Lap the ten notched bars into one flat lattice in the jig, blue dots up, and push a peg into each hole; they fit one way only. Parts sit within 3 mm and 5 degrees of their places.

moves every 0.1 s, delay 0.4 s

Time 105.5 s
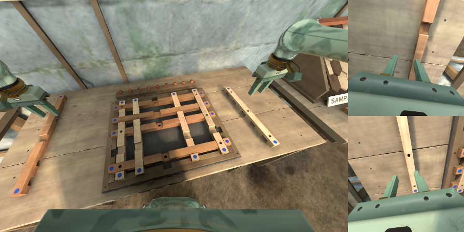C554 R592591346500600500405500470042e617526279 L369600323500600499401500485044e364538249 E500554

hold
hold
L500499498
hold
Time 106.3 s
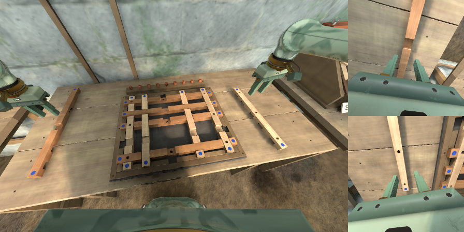C554 R592591346500600500405500470042e618526279 L369600323500600499401500485044e364538252 E500554

L500515500
L500523500
L500528499
L500524499
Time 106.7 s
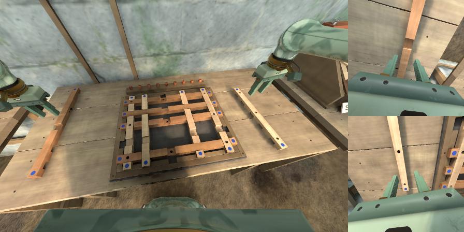C554 R592591346500600500405500470042e618526279 L369601323500600499401500485044e364538252 E500554

L500516500
L500507500
hold
L500499499
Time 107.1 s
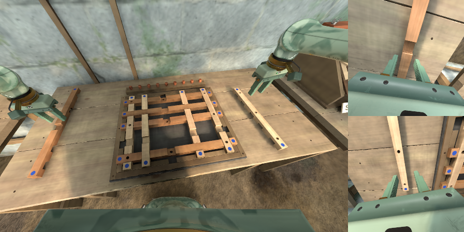C554 R592591346500600500405500470042e618526279 L369612323500600499401500485044e365541253 E500554

L500499499500500500460
L500499499500500500460
L500499500500500500461
hold
hold
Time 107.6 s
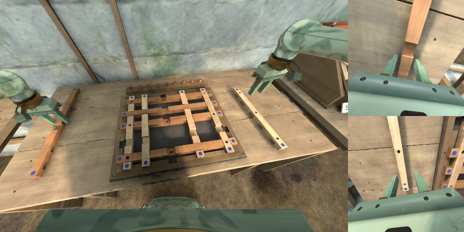C554 R592591346500600500405500470042e618526279 L369614323500600499401500485044e365541254 E500554

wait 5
R502504498 L500492499
R503509497500501500500 L501485499
R506517494500503500500 L502474499
R509524492500505500500 L504465499
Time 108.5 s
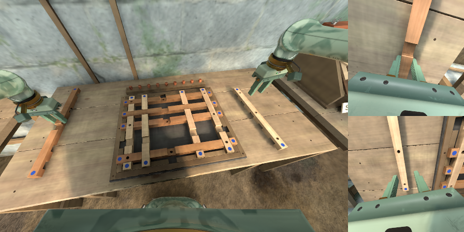C554 R592591346500600500405500470042e618526279 L369614323500600499401500485028e365541254 E500554

R510528492500505500500 L512465498500502500500
R509527492500504501500 L522472496500504500500
R507520494500503501500 L534484495500508500500
R505511496 L544493494500512500500
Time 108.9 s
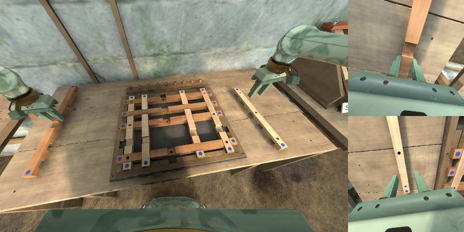C554 R594597344500600500404500473042e620529277 L370606323500600499401500485028e365539252 E500554

R502505498 L552498492500517500500
L558500491500521499500
L560501491500523499500e507498519
L560501491500524499500e509497523
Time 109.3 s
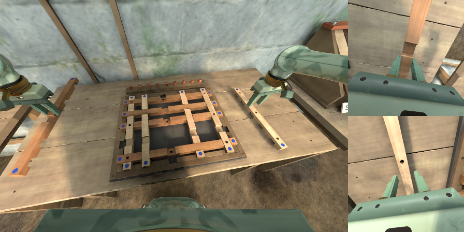C554 R598607342500600500402500478042e621533275 L381596322499600499400499494028e364537252 E500554

L560500491500524499500
L560501491500524500500
L561501491500523500500
L561500491500523499500
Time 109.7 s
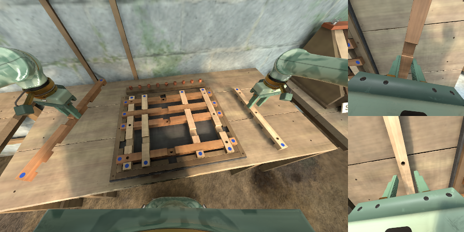C554 R598608341500600500402500478042e621533275 L407596318499600500403499526028e367537259 E500554

L560500491500523499500
L560501491500524499500
L560501491500524499500
L560500491500523499500
